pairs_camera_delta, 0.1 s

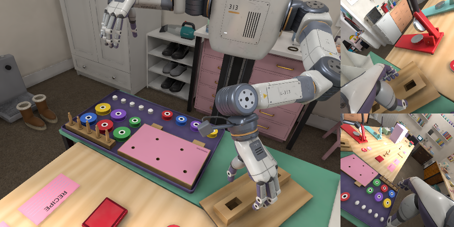R -149 -246 732, -5 79 60, -43 53 -73, 96, tips 15 -12 123, 21 106 124, 4 106 125, -13 107 122, -28 104 102. L 179 186 537, -6 80 60, -54 -53 65, 69, tips 15 -5 125, 21 -89 126, 4 -89 125, -12 -90 122, -28 -92 108. Base. Camera 535, 6 -79 -60

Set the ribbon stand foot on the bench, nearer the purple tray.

R: position x=+0 y=+0 z=+0 | L: position x=-1 y=+18 z=+13 grip=+1 thumb thumb_x=+0 thumb_y=+0 thumb_z=+0 index index_x=+0 index_y=+0 index_z=+0 middle middle_x=+0 middle_y=+0 middle_z=+0 ring ring_x=+0 ring_y=+0 ring_z=+0 little little_x=+0 little_y=+0 little_z=+0 | base forward=+0 left=+0 turn_left=+0.0
